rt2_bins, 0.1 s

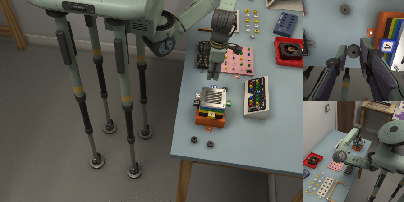R 472 -151 119, 0 0 -100, 10 -100 0, 23. Base. Camera 443 -1081 1025, -15 63 -77, 98 22 0

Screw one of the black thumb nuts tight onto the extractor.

0 123 111 137 127 129 165 220 128 128 128
